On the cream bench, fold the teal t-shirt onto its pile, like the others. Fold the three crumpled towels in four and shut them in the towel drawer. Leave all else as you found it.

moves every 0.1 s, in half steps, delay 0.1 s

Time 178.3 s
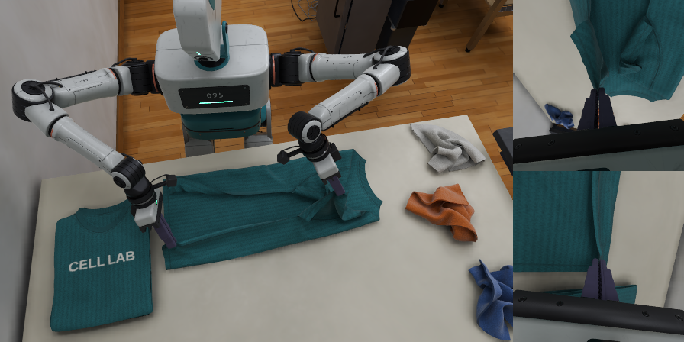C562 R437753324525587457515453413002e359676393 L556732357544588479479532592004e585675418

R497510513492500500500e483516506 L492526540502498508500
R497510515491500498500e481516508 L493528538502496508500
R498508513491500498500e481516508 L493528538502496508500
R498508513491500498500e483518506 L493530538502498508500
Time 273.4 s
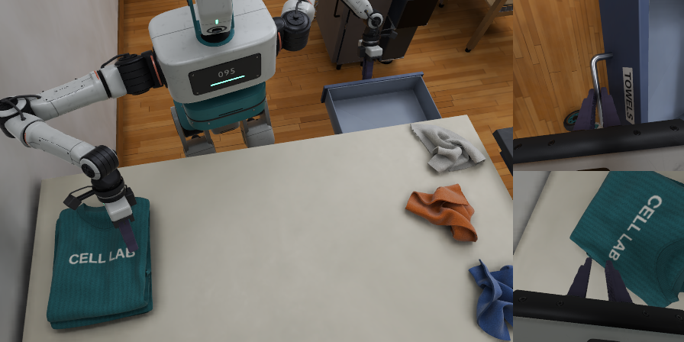C562 R415733318503590457445538575028e348682384 L610796505507591458516457411012e547688543

L500500512502502500500e498496500
L500500510e500494500
L501500514e502496500
Re500504500 L501500514e502492500
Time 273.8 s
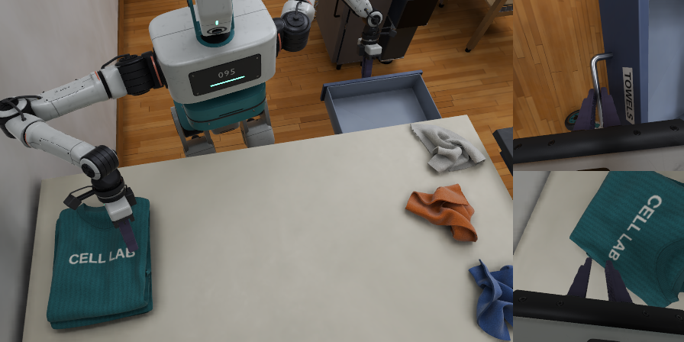C562 R415733318503590457445537575028e348681385 L609796507507591458516458411012e547687543

L501500514e502490498
L500500512
L500500512
L501500514
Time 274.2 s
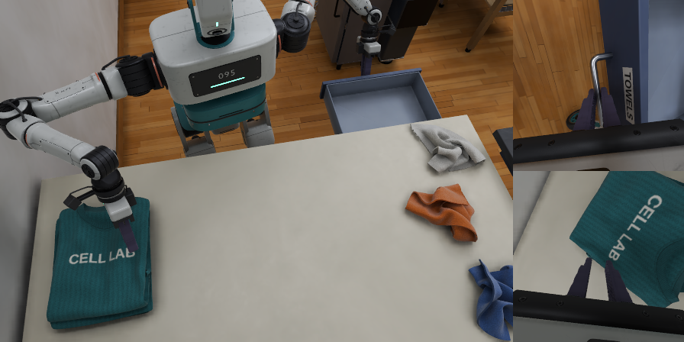C562 R415733318503590457445538575028e348683384 L609796509507591458516458411012e547686543

L501500514e500494500
L500500510e502494500
L501500506e502496500
Le500496498
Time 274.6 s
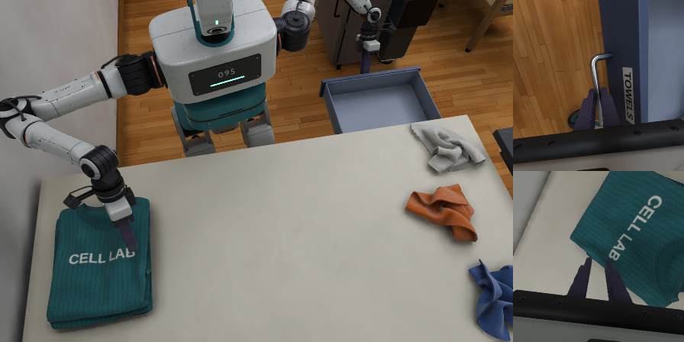C562 R415732318503590457445537575028e348682384 L609796511506591458516458411012e547685543

Re500504500
hold
L502500502
L502500502502500498512
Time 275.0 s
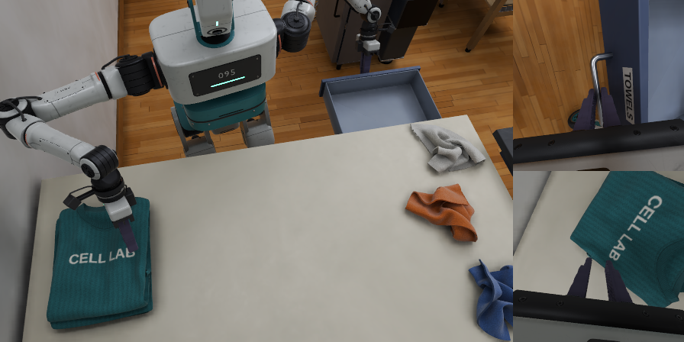C562 R415732318503590457445538575028e348682384 L608796512506591459516458411012e548685543

hold
hold
hold
hold
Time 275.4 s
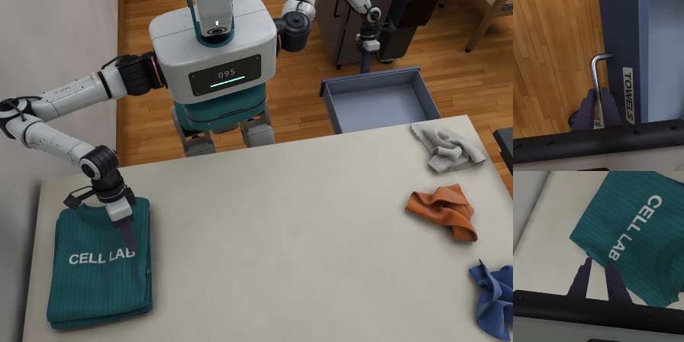C562 R415732318503590457445538575028e348682384 L609796512507591459515459410024e548685543

hold
L500496500
L499488506
L497480513e500480498
L496470521e505460493
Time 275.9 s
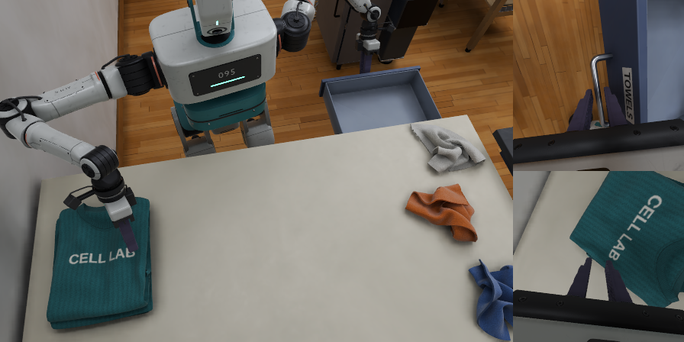C562 R415732318503590457445538575028e348682384 L608793513507591459515459410024e547682542

L497462523e508450488
L496456521e505448487
L497452515e507448484
L500450510502500502500e508444480
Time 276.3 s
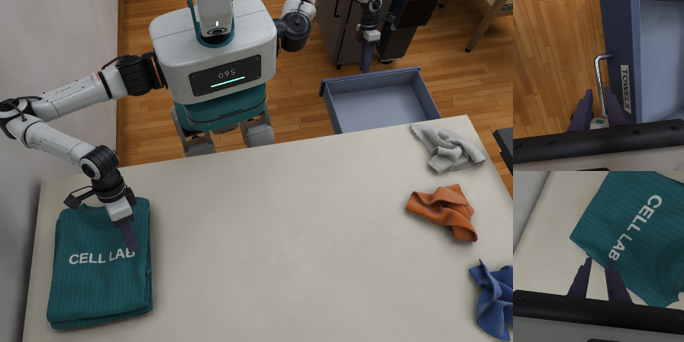C562 R415732318503590457445538575028e348682384 L608784518507591459515459410024e549670539

L501452504507500503500e511442475
L500452500511500502500e512436469
L500452500515500501500e516432460
L504450497515500503500e521430451
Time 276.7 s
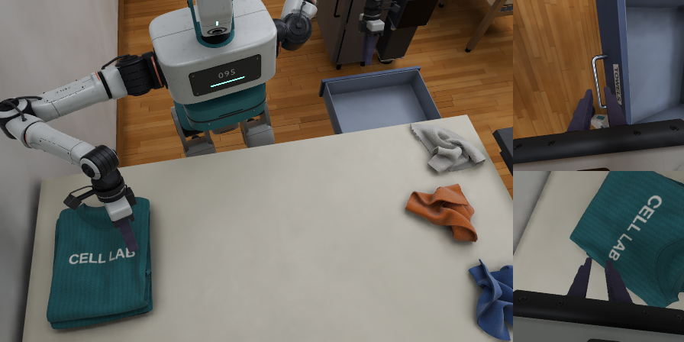C562 R415732318503590457445538575028e348682384 L608774519506594466516465408024e551656532

L505452493515500503500e524434446
L504456489513502503500e523438442
L505460487511500502500e525446440
L505468487509500502500e521458445
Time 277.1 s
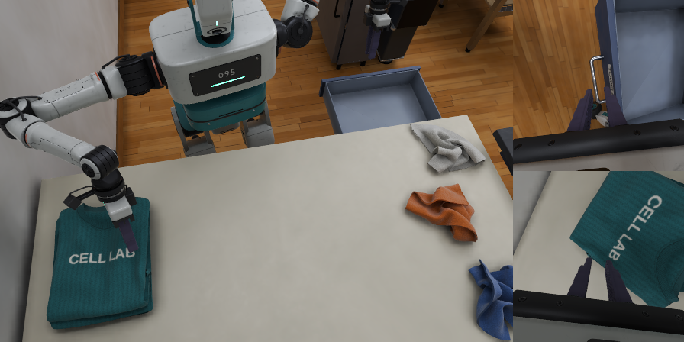C562 R415732318503590457445538575028e348682384 L609764517504597476516476404024e557642519

L504478489506500501500e516472458
L503488493
L500496500500500500500
L500500500
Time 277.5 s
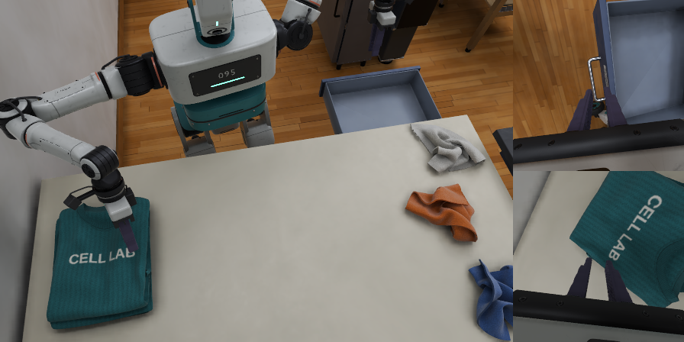C562 R415733318503590457445538575028e348682384 L609760515504598480516480403024e558638513

hold
hold
L503500487
L507498472500500500504
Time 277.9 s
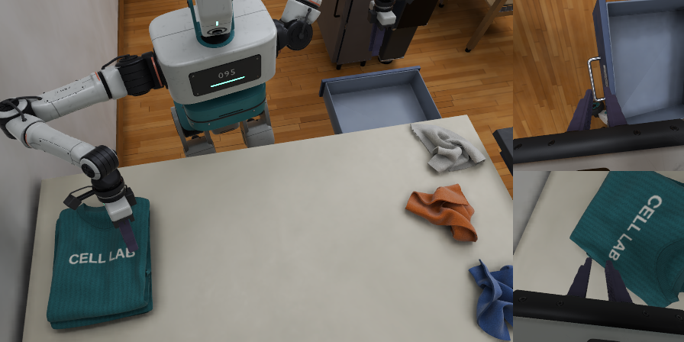C562 R415732318503590457445538575028e348682384 L610760514504598480516480403024e559638513

L513496454
L519492441500500500507
L517492433
L519494433
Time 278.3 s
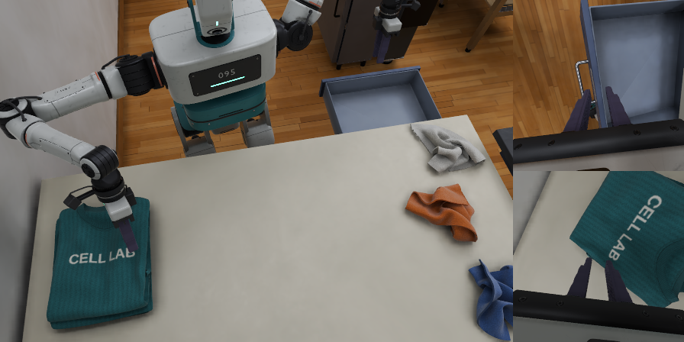C562 R415732318503590457445538575028e348682384 L613758502504598481516480403031e562635507

L519494435500500500503
L519492435498500500505
L519492433
L519494433500500500503
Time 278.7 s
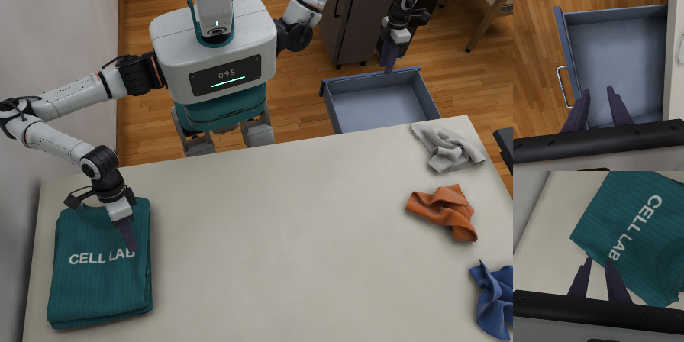C562 R415732318503590457445538575028e348682384 L617757487503598480517480403036e566634499

L519494435
L518492437
L514494450
L509496465
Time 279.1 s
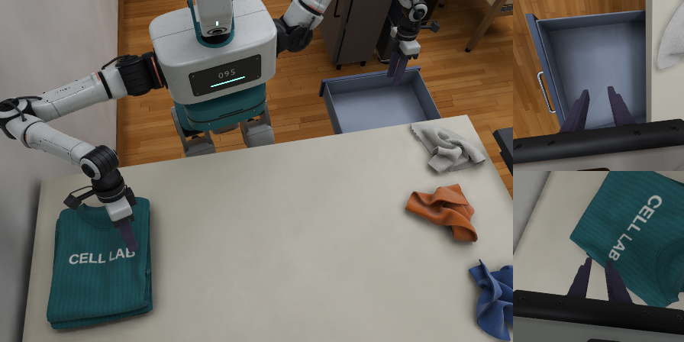C562 R415733318503590457445538575028e348682384 L621755474503598481517481403039e570633492

L505498483
hold
hold
L500500500
